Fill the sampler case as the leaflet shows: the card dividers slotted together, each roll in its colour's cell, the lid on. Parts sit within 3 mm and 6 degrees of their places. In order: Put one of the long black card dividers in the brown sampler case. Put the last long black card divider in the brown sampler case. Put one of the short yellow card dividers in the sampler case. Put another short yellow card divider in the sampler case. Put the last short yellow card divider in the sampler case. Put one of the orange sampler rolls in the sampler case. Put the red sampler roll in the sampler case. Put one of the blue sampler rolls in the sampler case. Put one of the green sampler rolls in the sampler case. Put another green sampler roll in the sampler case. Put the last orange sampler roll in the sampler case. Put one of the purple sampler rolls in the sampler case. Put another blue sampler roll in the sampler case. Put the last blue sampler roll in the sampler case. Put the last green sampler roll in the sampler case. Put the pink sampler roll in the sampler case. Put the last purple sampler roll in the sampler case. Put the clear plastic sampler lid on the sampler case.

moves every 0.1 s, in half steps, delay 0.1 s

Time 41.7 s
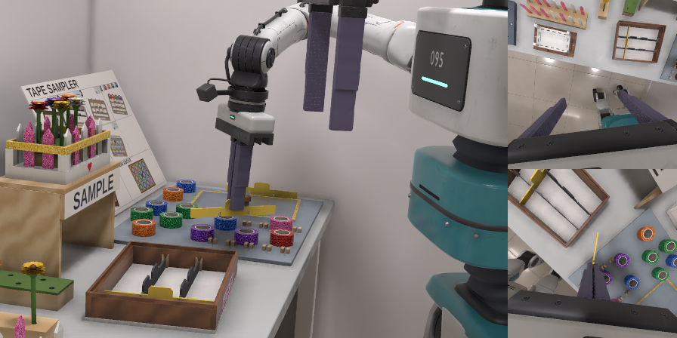C513 R494594576495600502459496591002e524508639 L522535471500600500486500599128e565482411

R450510403497532503500e434490410
R448512402497532503500e442494407
R450512403496532505500e452500408
R452512404496532505500
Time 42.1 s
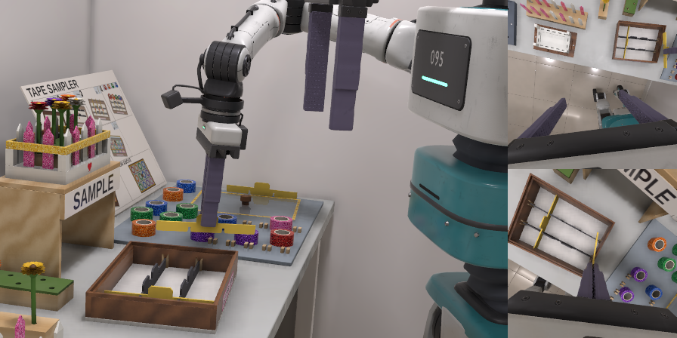C513 R483596555494600502482497598002e511506618 L522535471500600500486500599128e565482411

R452512408494532504500
R455510416494528504500
R464508437497522503500
R476504456497516503500
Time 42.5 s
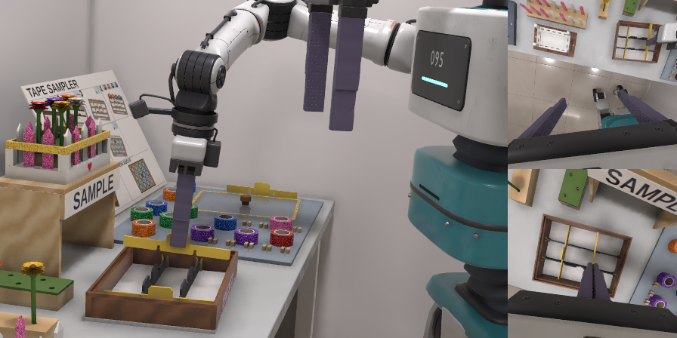C513 R474599536492600501504499600002e505510601 L522535471500600500486500599128e565482411

R486502480
hold
R497500501500500500500
hold
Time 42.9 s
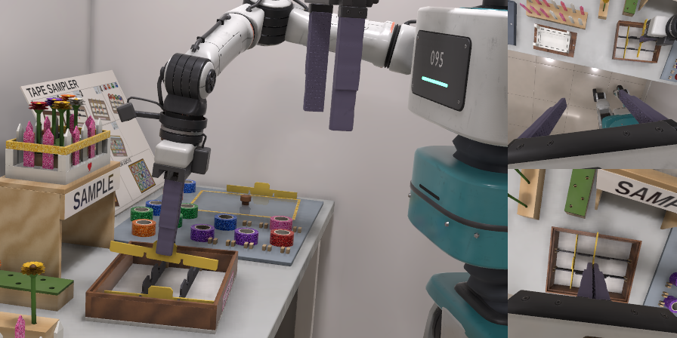C513 R472599532491600501509500600002e504511598 L522535471500600500486500599128e565482411

hold
R502508501
R506516502500502500500
R508520501
